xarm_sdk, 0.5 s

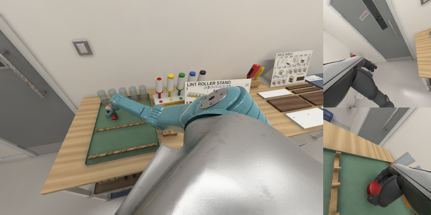R 625 -306 19, -1 0 -100, 100 -7 -1, 34, tips 15 22 124, 21 71 125, 4 71 125. L 458 334 529, 0 0 -100, -100 0 0, 96, tips 15 12 123, 21 -106 124, 4 -106 125. Base. Head -58 46. Camera 78 -69 618, 37 -59 -72, -85 -53 0
right.set_servo_cartesian([624.6, -306.4, 18.9, -179.7, 0.0, 86.2])
right.set_gripper_position(303)
right.move_thumb(15.2, 21.9, 123.9)
right.move_index(21.0, 71.3, 125.1)
right.move_middle(4.1, 71.0, 124.9)
left.set_servo_cartesian([458.4, 334.4, 529.0, -180.0, -0.1, -90.0])
left.set_gripper_position(850)
left.move_thumb(15.1, 12.0, 123.1)
left.move_index(21.2, -105.7, 124.2)
left.move_middle(4.1, -106.2, 125.3)
base.move(0.0, 0.0, 0.0)
head.move(-58.1, 45.8)

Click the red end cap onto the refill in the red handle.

right.set_servo_cartesian([624.6, -307.8, 56.6, -179.7, 0.0, 86.2])
right.set_gripper_position(170)
right.move_thumb(18.2, 54.5, 113.0)
right.move_index(20.0, 48.5, 118.3)
right.move_middle(4.3, 58.2, 121.0)
